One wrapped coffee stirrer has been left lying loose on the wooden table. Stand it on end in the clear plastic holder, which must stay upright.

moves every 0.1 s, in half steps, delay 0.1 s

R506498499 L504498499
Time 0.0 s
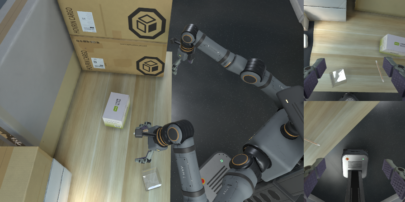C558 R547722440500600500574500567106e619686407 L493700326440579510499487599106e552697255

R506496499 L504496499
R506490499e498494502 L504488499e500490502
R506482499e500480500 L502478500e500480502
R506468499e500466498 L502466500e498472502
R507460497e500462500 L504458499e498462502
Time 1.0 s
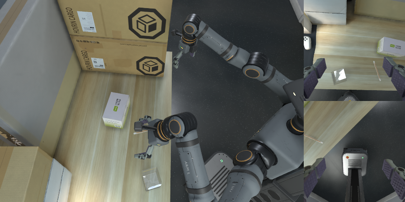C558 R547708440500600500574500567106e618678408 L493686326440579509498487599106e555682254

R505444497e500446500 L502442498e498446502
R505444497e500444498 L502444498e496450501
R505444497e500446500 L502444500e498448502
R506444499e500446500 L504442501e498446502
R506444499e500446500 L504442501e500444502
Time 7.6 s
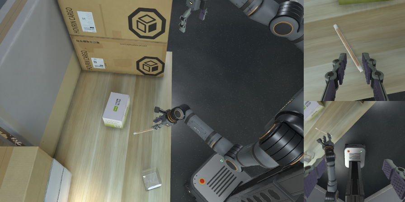C558 R547653440500600500574500567106e618618407 L515784387446584510523503597032e598722321

hold
hold
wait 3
L502496498
L502494498
hold
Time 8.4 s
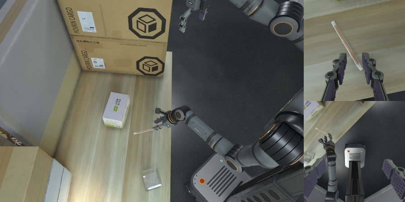C558 R547653440500600500574500567106e618618408 L515786387446584510524503597032e599722321

hold
hold
L506514503
L507530505
L509538506
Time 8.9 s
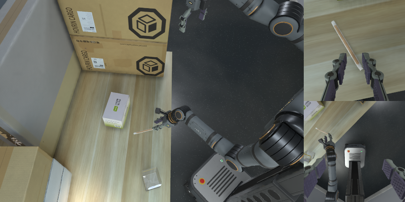C558 R547653440500600500574500567106e618618408 L516787388446584510524503597032e599722321

L507532505
L506518503
L504508501
hold
hold
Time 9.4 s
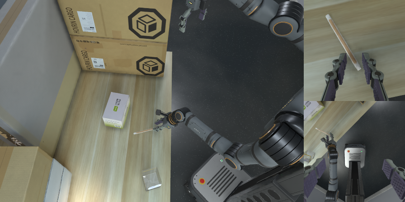C558 R547653440500600500574500567106e618618407 L517793389446584510524503597032e598722323

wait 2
L502502500
L502508500
L500510500
L500510500
L500510500
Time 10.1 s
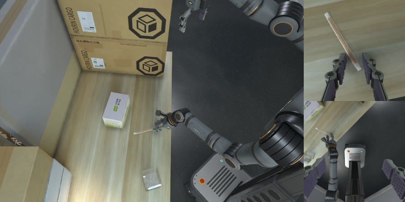C558 R547653440500600500574500567106e618618408 L516794389446584510524504597032e597722323

L502498498
hold
hold
hold
hold
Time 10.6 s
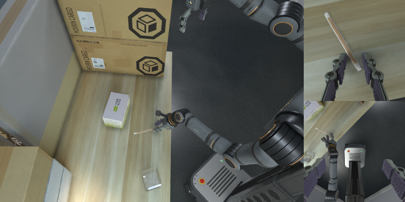C558 R547653440500600500574500567106e618618408 L516795389446584511524503597032e597722323

hold
L502498498
L503500493500500502500
L503502484501500506500
L505502472502500513500
L505502460503500517500
L505502454503500519500
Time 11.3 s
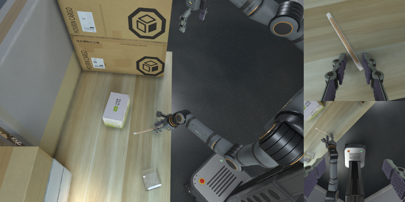C558 R547653440500600500574500567106e618618408 L517795387443582511524503597032e599722321

L505502452505500519500
L505504454505500519500
L505502454503500519500
L505502454502500521500
L505502454503500519500
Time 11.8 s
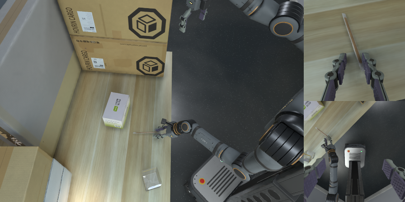C558 R547653440500600500574500567106e618618408 L517795378433572515524502597032e605723312

L503502462503500517500
L504502470502500513500
L504496491500500508500
L507490507
L506488513
